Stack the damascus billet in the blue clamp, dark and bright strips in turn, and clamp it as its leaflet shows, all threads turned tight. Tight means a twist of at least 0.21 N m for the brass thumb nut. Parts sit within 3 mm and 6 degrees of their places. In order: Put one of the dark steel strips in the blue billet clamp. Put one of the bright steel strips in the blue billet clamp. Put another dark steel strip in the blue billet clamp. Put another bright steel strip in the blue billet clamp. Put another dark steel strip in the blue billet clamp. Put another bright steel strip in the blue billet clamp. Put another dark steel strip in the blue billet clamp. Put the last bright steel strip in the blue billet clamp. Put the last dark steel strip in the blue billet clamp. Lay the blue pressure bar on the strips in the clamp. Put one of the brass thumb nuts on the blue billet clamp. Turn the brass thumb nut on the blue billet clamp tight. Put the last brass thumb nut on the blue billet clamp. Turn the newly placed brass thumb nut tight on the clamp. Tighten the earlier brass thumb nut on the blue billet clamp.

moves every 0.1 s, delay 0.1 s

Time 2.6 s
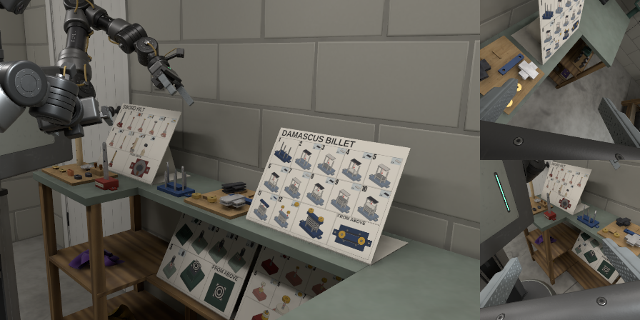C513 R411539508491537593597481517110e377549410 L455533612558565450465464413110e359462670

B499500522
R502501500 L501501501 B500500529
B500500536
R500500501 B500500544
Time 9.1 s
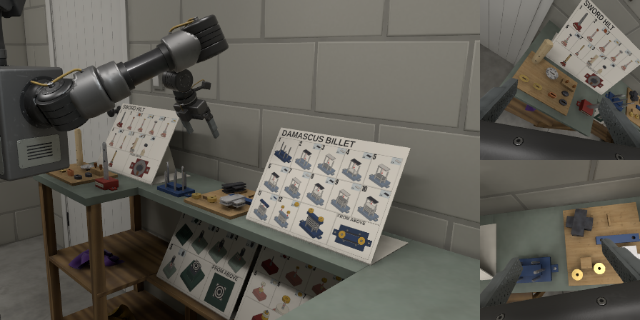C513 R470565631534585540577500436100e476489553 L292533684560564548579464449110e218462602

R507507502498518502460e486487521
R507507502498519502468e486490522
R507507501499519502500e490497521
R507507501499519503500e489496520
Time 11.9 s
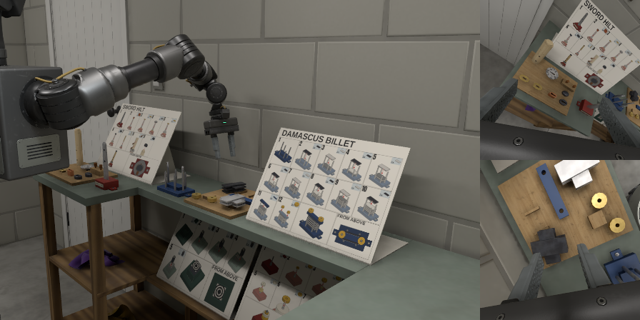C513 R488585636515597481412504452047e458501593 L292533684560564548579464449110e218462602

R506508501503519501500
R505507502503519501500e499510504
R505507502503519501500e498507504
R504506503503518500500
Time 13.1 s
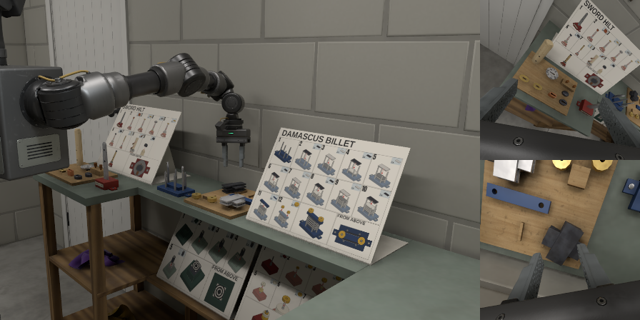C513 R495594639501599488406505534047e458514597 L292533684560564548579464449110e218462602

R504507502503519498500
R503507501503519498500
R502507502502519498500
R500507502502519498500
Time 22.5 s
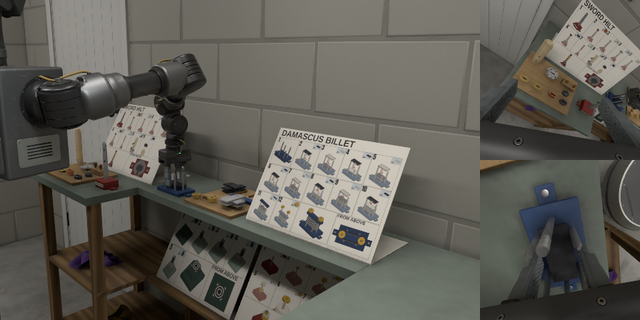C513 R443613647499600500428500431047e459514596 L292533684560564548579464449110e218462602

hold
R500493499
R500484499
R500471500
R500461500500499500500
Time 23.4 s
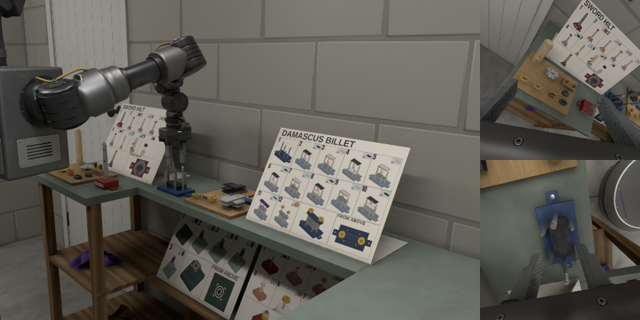C513 R444592646500600500431500428047e460501591 L292533684560564548579464449110e218462602

R524493479497483497500e507487485 L501499500
R525497477497482497500e508490485
R525499477498482496500 L500500499
R525499477498481495500
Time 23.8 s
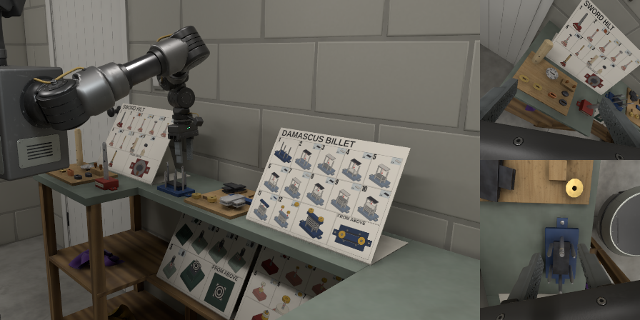C513 R454590637505600497451500413047e462495585 L292533684560564548579464449110e218462602

R525500477498481495500
R525502476498481495500
R525503477498482496500e516504478
R524504477499482496500
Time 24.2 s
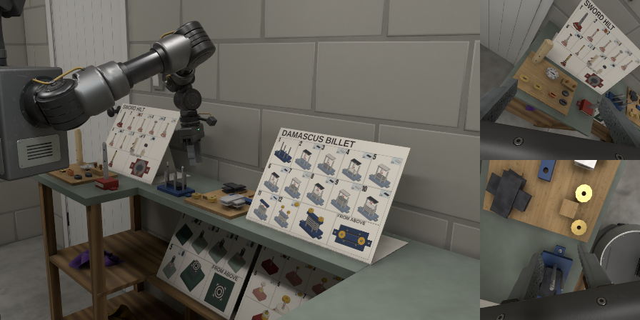C513 R465590627513599497477500403047e467492577 L292533684560564548579464449110e218462602

R524504477499482495500
R525504476500481495500e515504473 L501500500
R524503478500481495500e518509470 L500500500
R524503477500481495500
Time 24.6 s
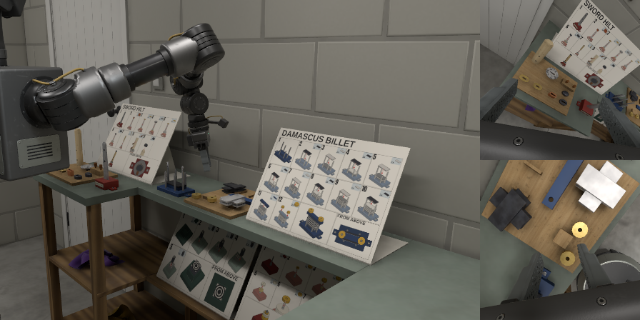C513 R475592618520598501504500400047e473494567 L292533684560564548579464449110e218462602

R524504477501481495500
R524504477501481495500e517514460 L500500500
R524503476501482495500
R523504477502482496500
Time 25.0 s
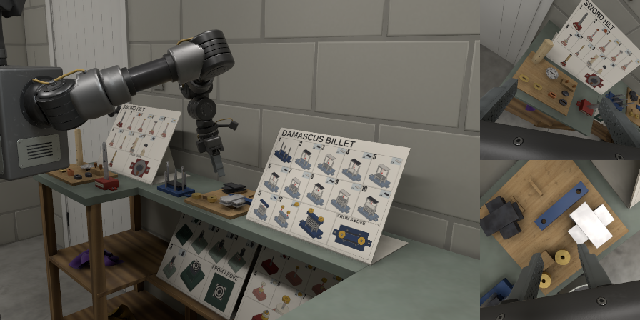C513 R485593608526596508532500405047e481499552 L292533684560564548579464449110e218462602

R522505479502482496500e511517457
R520506481502482496500e510523456
R515510485502482496500e508525461
R509513491503483496500e505523470
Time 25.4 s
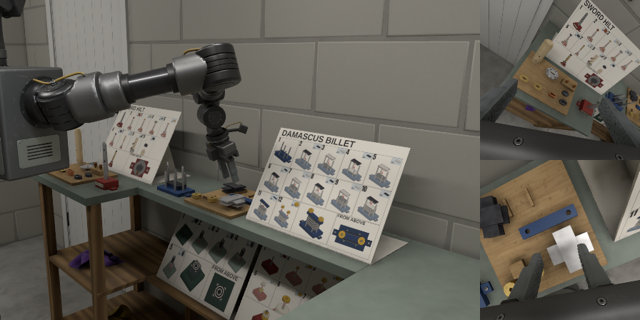C513 R495596599528594520558500419047e486509530 L292533684560564548579464449110e218462602

R504512496502487497500e503517480
R501509498501492498500e502513487
R500504500501496499500e501507493
R500502500e500501497
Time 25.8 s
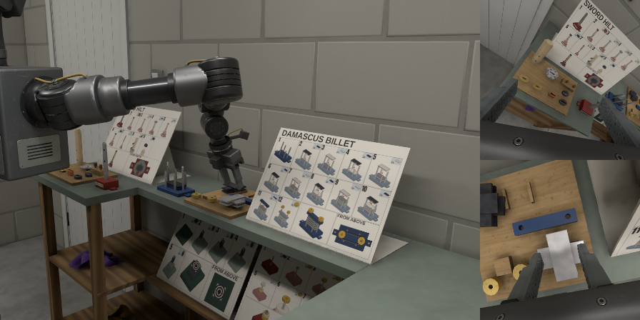C513 R496600598528593525568500427047e487514525 L292533684560564548579464449110e218462602

hold
hold
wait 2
R499500501
hold
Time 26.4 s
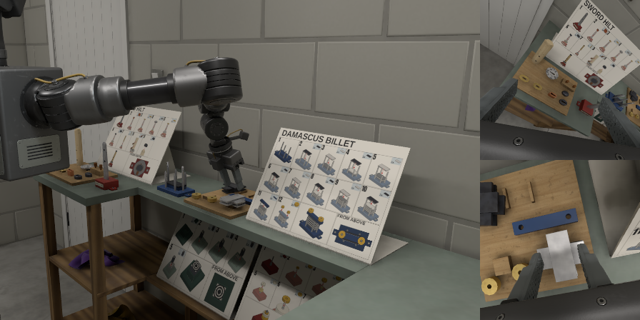C513 R496600598528593526569500427047e487514524 L292533684560564548579464449110e218462602

R500500501
hold
hold
hold
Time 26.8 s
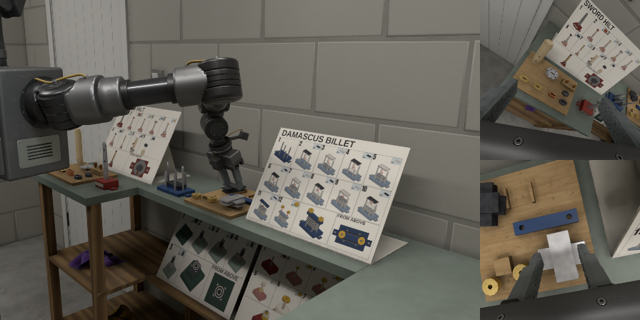C513 R496600598528593526569500427047e487514524 L292533684560564548579464449110e218462602

R499505500
R499511500
R499517499500499501500
R499519499
R499515499
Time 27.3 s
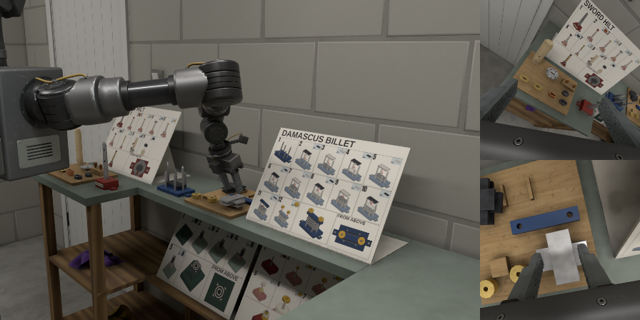C513 R495604598527593526569500428047e488516525 L292533684560564548579464449110e218462602

R500509500
hold
R500501500
hold
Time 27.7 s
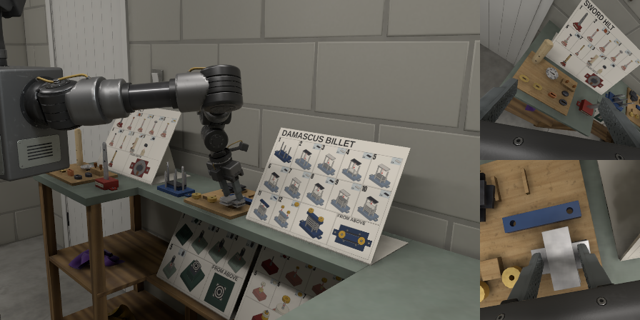C513 R495609598527593526569500428047e488519525 L292533684560564548579464449110e218462602

hold
hold
hold
R500500499
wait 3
R500500500500500500460
R500500500500500500460
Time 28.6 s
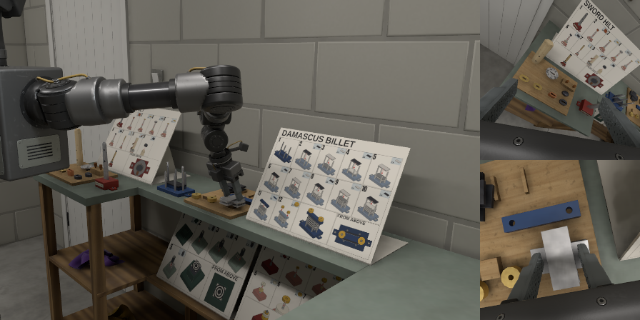C513 R495609598527593526569500428047e488519525 L292533684560564548579464449110e218462602

R500500500500500500460
R500500500500500500490
R500500500500500500490
R500500500500500500490
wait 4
R500496500
R499491500500498500500
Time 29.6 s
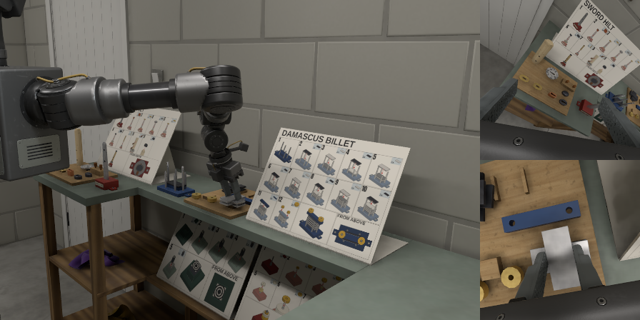C513 R495609598527593526569500428035e488519525 L292533684560564548579464449110e218462602

R499483500500494500500
R498477501500490500500
R495476505500486500500
R490479510500483500500
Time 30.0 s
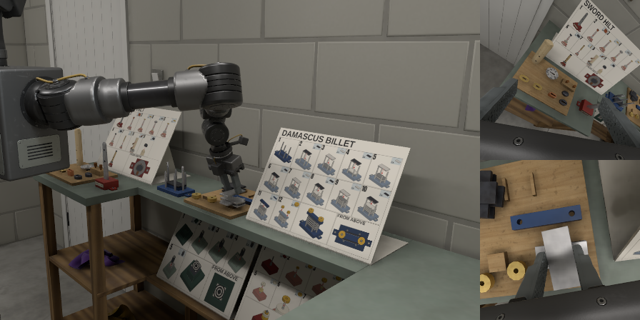C513 R495602598524593529577500436035e487516521 L292533684560564548579464449110e218462602

R484484517500481500500e499490505
R479489521500481500500e499489513
R476491524500481500500
R475492523500481500500
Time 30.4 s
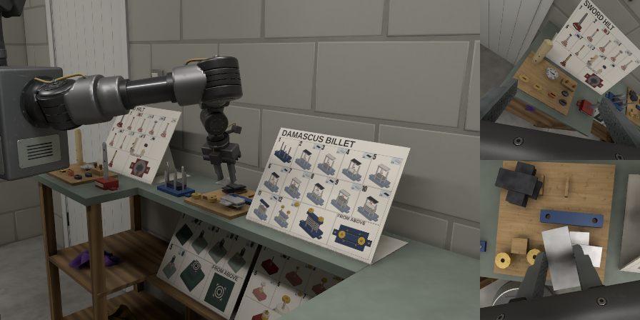C513 R488596605515593534591500459035e487512525 L292533684560564548579464449110e218462602

R475492524500481500500
R475492523500481500500
R475492524501481500500
R475492524501481500500
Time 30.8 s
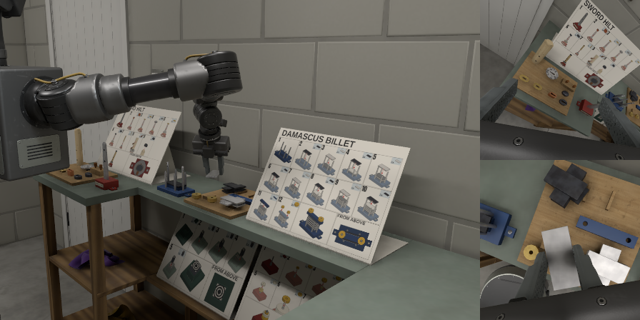C513 R478593614507593536598500482035e487510532 L292533684560564548579464449110e218462602

R474492525500481500500
R475492525500482500500e495491526
R475493524500482500500e494491527
R475494524500481500500e494493526
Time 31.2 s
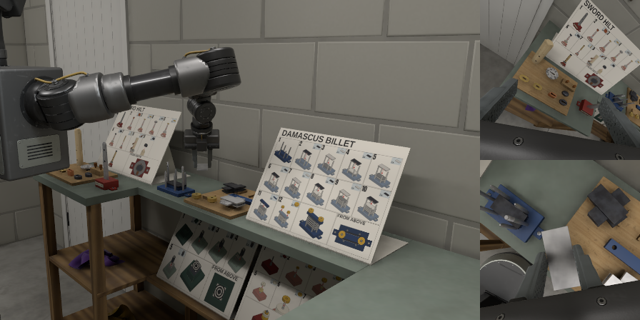C513 R468590624497593537600500509035e485508541 L292533684560564548579464449110e218462602

R475496523500481500500e494496526
R475498523500481501500e493497527
R475499523500481501500
R475499524501481500500
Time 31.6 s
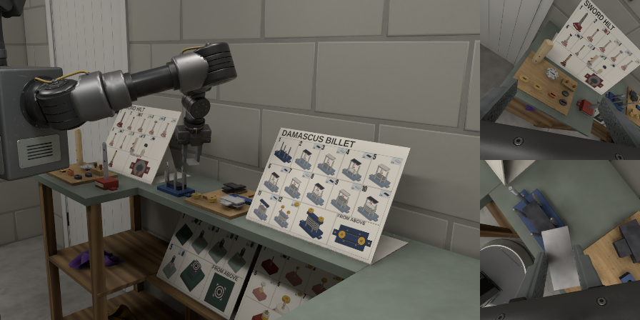C513 R457588634486593534593500537035e482505553 L292533684560564548579464449110e218462602

R474498524501482500500
R476499523500483500500
R479503519500485500500
R484506515500488500500
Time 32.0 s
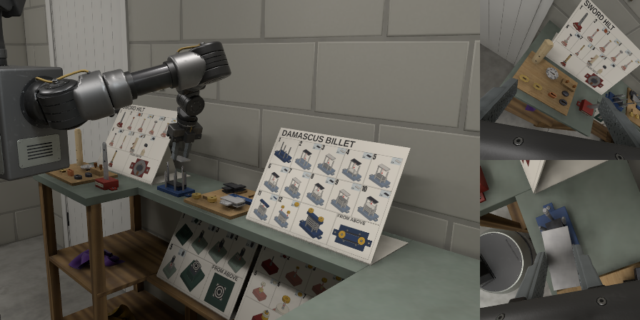C513 R445588645477593529578500562035e476505568 L292533684560564548579464449110e218462602

R492507508501493500500
R497507503
hold
R500501500500500500500
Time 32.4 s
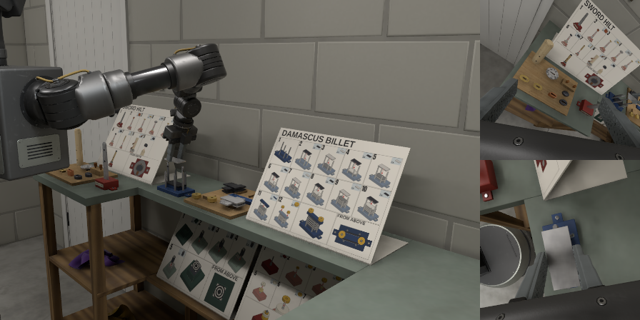C513 R442591648474593528572500569035e475506571 L292533684560564548579464449110e218462602

hold
hold
R500501499
R500503499
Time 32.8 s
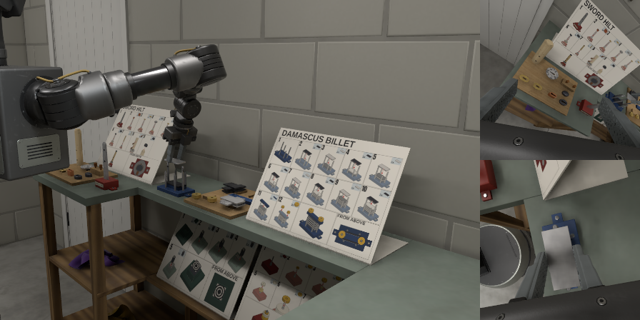C513 R442591648474593527572500569035e475507572 L292533684560564548579464449110e218462602

R500507499499499500500
R500510499
R500515500
R500520500
